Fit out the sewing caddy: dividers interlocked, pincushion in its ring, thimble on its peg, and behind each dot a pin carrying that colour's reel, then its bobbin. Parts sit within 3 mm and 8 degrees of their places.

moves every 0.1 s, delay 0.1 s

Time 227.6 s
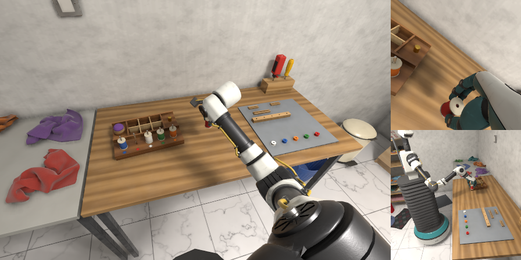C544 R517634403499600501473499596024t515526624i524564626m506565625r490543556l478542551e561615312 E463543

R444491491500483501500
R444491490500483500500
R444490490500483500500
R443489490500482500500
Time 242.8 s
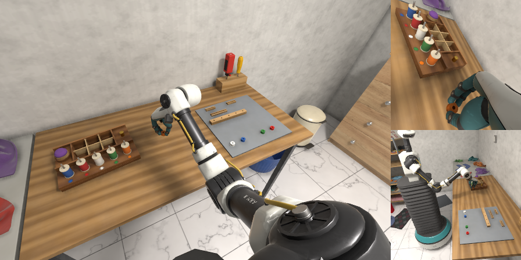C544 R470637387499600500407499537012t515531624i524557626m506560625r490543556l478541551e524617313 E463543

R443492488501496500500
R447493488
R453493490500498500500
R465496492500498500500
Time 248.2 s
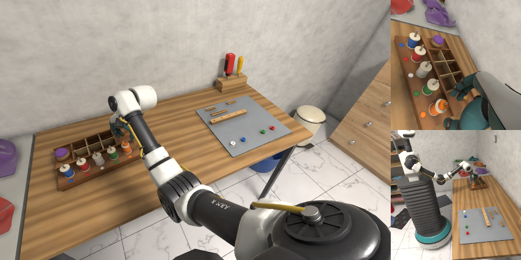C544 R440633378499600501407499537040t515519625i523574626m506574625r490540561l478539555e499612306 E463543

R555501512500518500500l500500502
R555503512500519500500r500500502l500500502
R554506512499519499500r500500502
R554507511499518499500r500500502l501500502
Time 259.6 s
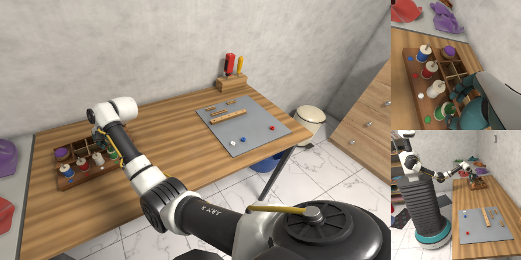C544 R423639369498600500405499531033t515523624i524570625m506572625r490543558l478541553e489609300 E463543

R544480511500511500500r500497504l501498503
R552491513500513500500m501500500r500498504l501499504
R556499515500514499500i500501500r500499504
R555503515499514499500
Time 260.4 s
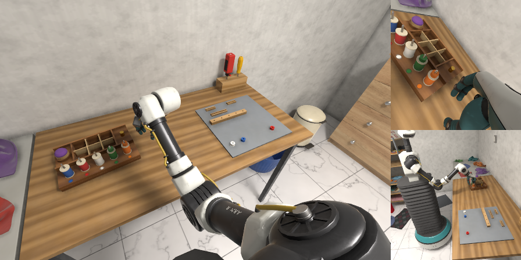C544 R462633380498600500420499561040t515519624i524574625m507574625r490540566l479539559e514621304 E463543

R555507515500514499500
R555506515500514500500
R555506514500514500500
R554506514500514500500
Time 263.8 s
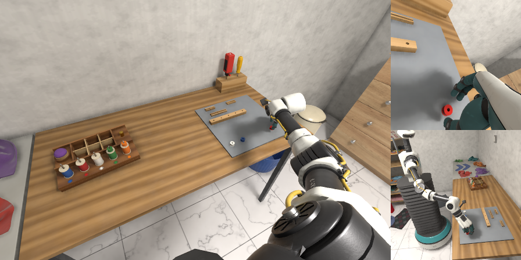C544 R601654421500600500530500595040t515519624i524574625m507574625r490540566l479539560e580596318 E463543

hold
hold
R499498498
R499501498t500505500i500496500m500496500
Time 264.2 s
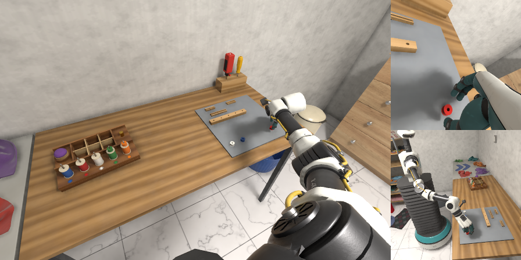C544 R601654421500600500530500595040t515519624i524574625m507574625r490540566l479539560e581595318 E463543

R499507497
R499510496t500505500m500496500
R499509497t500504500i500497500m500496500
R499506497t500504500i500497500m500496500
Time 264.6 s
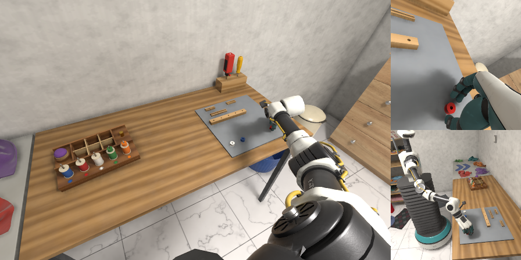C544 R601657421500600500530500595030t515525624i524570625m507569625r490540566l479539560e579597318 E463543

Rt500504500i500497500m500496500
Rt500504500i500497501m500496501
R500498498t500505500i500497501m500496501
Rt500504500i500496500m500495500
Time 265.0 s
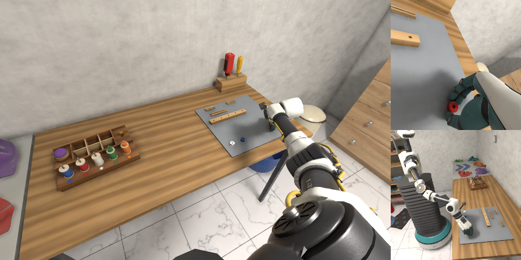C544 R601659421500600500530500595021t515530624i524566626m507564626r490540566l479539560e578597318 E463543

Rt500505500i500494500m500494500
Rt500500499i500494500m500499500
Ri500494500
Rt500506498i500499499m499496498
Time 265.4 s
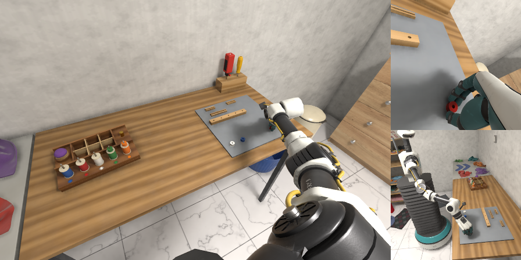C544 R602659421500600500530500595016t515530625i524561626m507561626r490540566l479539560e578597319 E463543

R499497497t501512498i499498499m499494498r500500498l500501498
R499492497t501514497i499497498m500494498r500500497l501500497
R500486498t501510498r500500497l501500497
R500481498i499495498r500500497l501501497
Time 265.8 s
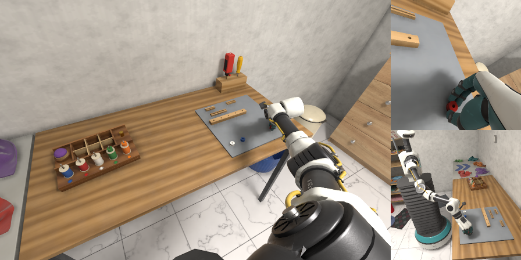C544 R602657421500600500530500595013t515533624i524562626m506560626r490540564l479539557e578597318 E463543

R499481498r500500497l501500498
R499486498r500500497l500500498
Rr500500497l500500498
R499497498
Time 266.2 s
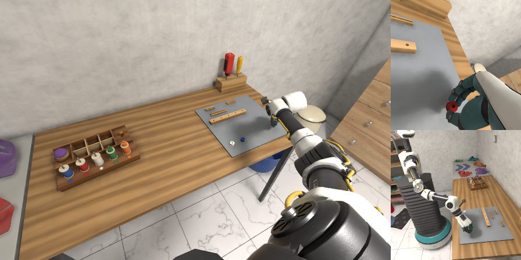C544 R601652421500600500530500595013t515532625i524561625m507560626r491540560l479540554e582595317 E463543

R499497498r500501498l500501498
hold
hold
Rr499501499l500501499 B501503500
B503514500
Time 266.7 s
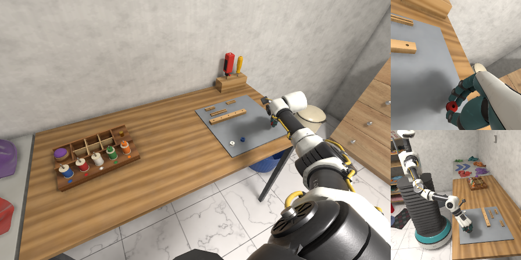C544 R601652421500600500530500595013t515532625i524561625m507560626r491541558l479541552e582595317 E463543

B505529500
Rr500501499 B508542500
B510552500
B511558500
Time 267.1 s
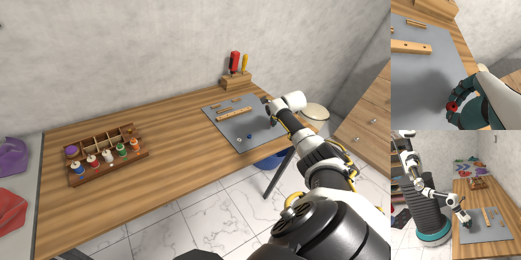C544 R600652420500600500530500595013t515532625i524561625m507560626r490542557l478541551e584595317 E463543

R499498497 B511558501
B510553501
B508544500
B506532500
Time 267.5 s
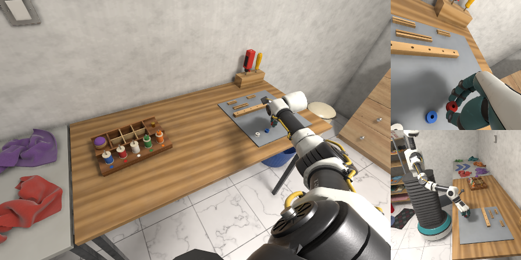C544 R602651421501600500530500595013t515532625i524561625m507560626r490542556l478541551e586595319 E463543

B503517500
hold
hold
hold
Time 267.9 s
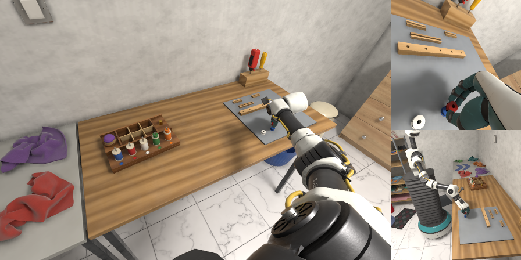C544 R603652421500600500530500595013t515532625i524561625m507560626r490542556l478541551e583595318 E463543

hold
R496494497
hold
hold
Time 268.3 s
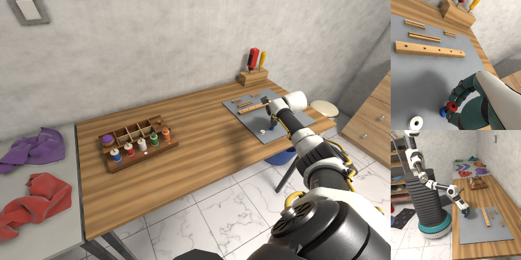C544 R601652421500600500530500595013t515532625i524561625m507560626r490542556l478541551e583595317 E463543

hold
hold
hold
R492495496500498500500
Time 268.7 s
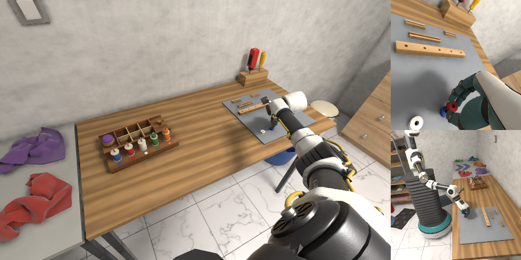C544 R601652421500600500530500595013t515532625i524561625m507560626r490542556l478541551e582595317 E463543

R484493494500496500500
R473492491500493500500
R463492488500490500500
R453491485500487500500
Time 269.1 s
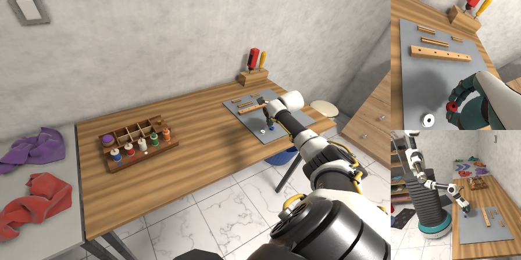C544 R594650419500600500523500597013t515532625i524561625m507560626r490542556l478541551e586594314 E463543

R447491484500485500500t500511497r500501500
R444491484500485500500t500512497m499494498
R443491484500484501500t500513496i499495499m499493497r500501499
R442491484500484501500t500512496
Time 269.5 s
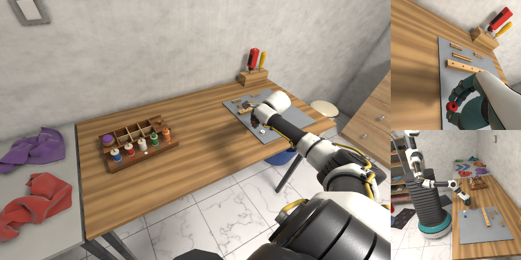C544 R572647413501600501503499600013t515533625i524562625m506560626r490543556l478541551e592593310 E463543

R444492484500484501500i499494498
R443491485500484500500t500510497m500494497
R444491485500485500500t499509498i500495499m500495498
R443491485500485500500t499508498i500496499
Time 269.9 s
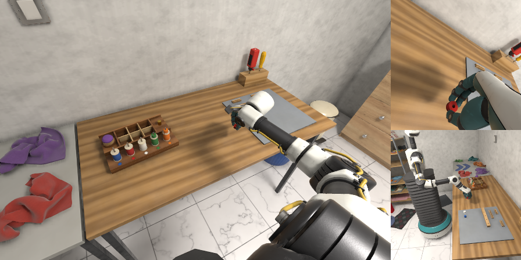C544 R549645407501600501480499598013t515533624i524561625m506560625r490543556l478541551e589597309 E463543

R443492485500485501500
R444492485500484501500t500509497
R444491485500484500500
R444491485500484500500
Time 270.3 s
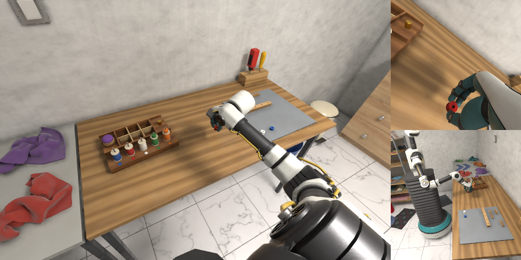C544 R527642401500600501460499591013t515532624i524561625m506560626r490543556l478541551e577609309 E463543

R443492485500485500500
R444492484500485500500
R444492484500485500500
R444491485500484501500
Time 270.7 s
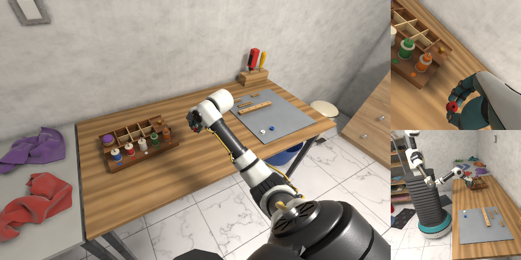C544 R504639395500600501441499580013t515532624i524561625m506560626r490543556l478541551e558618310 E463543

R445491485500484500500
R445491485500485500500
R444492484500485500500
R444492484500485500500
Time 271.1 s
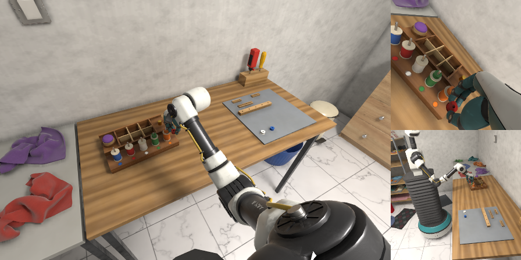C544 R481636389500600501424499565013t515532624i524561625m506560626r490543556l478541551e535621310 E463543

R444492484500484500500
R444492484500484501500
R445492485500485501500
R450494486500486500500
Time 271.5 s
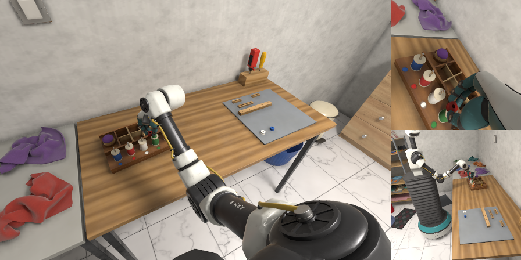C544 R458634383499600500412499547013t515532624i524561625m506560626r490543556l478541551e515618308 E463543

R455496487501488500500
R466500489501491501500
R477502492500494501500
R489501496500497500500t501509498i499496499
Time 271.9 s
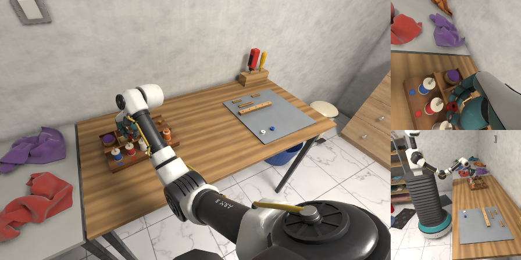C544 R442634378499600501405499533013t515532624i524561625m506560626r490543556l478541551e501613307 E463543

R496500498
hold
hold
hold
hold
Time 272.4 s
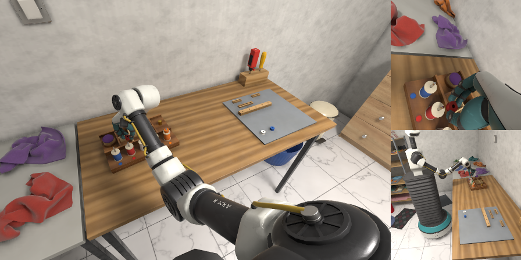C544 R440634378499600501405499531013t515532625i524561626m506560626r490543556l478541551e499612307 E463543

hold
hold
R501498499
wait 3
R499500496
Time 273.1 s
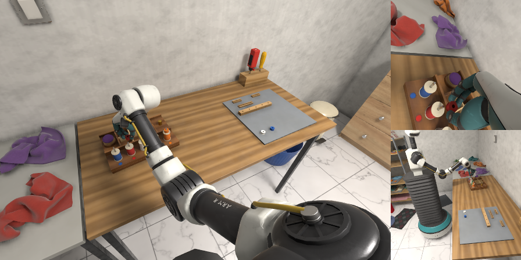C544 R440634378499600501405499531013t515532625i524561626m506560626r490543556l478541551e499612307 E463543

R498502493
R498503490
R499502491
R500502495
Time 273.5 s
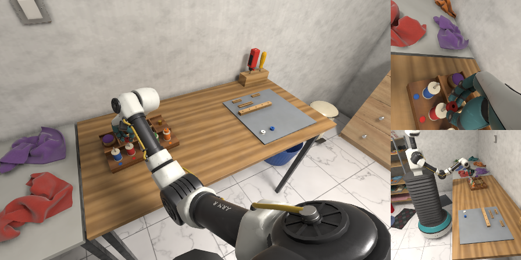C544 R440636376499600500405499531013t515532625i524561626m506560626r490543556l478541551e499613305 E463543

R500502498
R499502500
R499502501
R499501500
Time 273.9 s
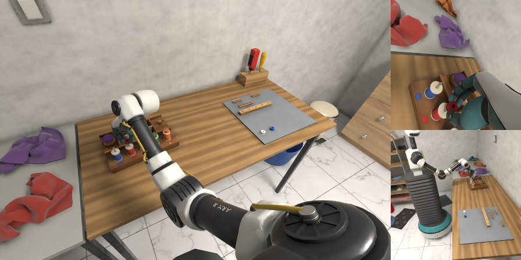C544 R440637375499600500405499531013t515532625i524561626m506560626r490543556l478541551e499614304 E463543

R500501499
R500500498
hold
hold
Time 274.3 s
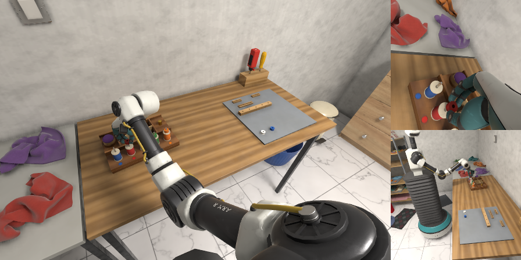C544 R440638376499600501405499531013t515532625i524561626m506560626r490543556l478541551e499614304 E463543

hold
R500503498
R500506498
R500509498
R500508499
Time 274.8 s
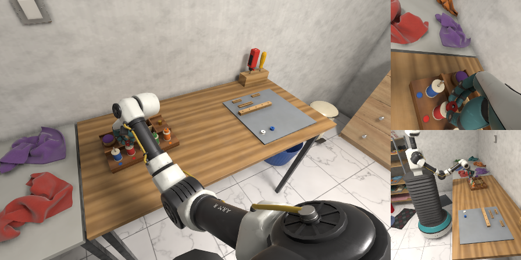C544 R440640375499600500405499531013t515532625i524561626m506560626r490543556l478541551e500614303 E463543

R500506499
R500503499
hold
hold
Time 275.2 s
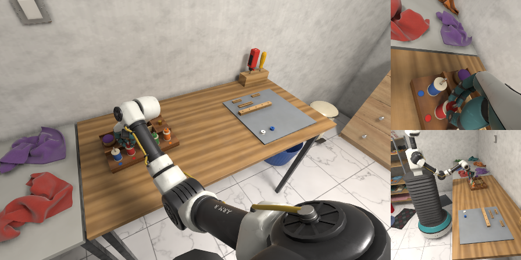C544 R440643375499600501405499531013t515532625i524561626m506560626r490543556l478541551e500615303 E463543

Rt500506499i499496499m500496499r500500501
Rt500502500i500499500m500499500r499500500
R500498499t500499500i500501500m500501500r500500499
R500495499t500497500i500503500m500504500r500500499
R500486498t500495500i500505500m500505500
R502476499t500488500i500513500m500514500r500500503l500499502
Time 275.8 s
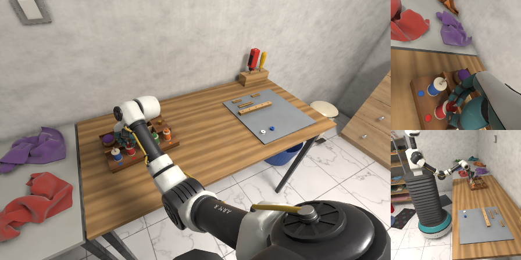C544 R440642375499600500405499531018t515529625i524563626m506562626r490543556l478541551e500615303 E463543

R515471502500505500500t500491500i500510500m500511500r500499504l500498505
R531472507500511500500t500494499r500498507l500499504
R546483510500516500500r500499504
R553493512500518500500r500501503l501500502
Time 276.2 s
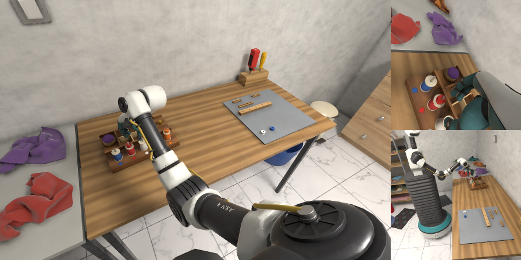C544 R448632378499600501409498540039t515520624i524574626m506574626r490541562l478540555e503615305 E463543

R557502513500520499500r500500502
R556504513500520499500l500500502
R555506513499520500500r500499502l500500502
R556507513500520500500
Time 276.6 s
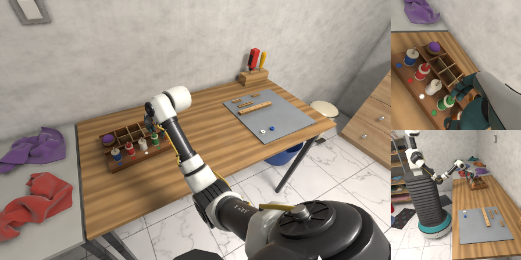C544 R471633383499600501423499564040t515519624i524574626m506574626r490541564l478540558e519621306 E463543

R556508512500520500500
R557508513500520499500r500499501l500499501
R557508513500520499500
R556508513500520500500
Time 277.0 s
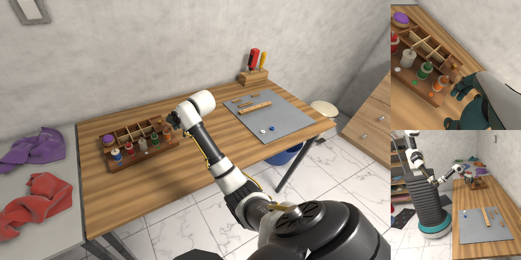C544 R494637389500600501444499583040t515519624i524574626m506574626r490540566l478539559e540624307 E463543

R556508513500520500500
R557507513500520500500
R556507512500519499500
R556508513500520499500
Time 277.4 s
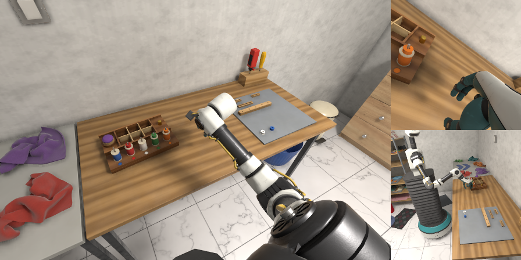C544 R517641395499600500470500595040t515519624i524574626m506574626r490540566l478539560e562619307 E463543

R556508513500520500500
R556508513500520500500
R556508513500520500500
R556508513501520499500
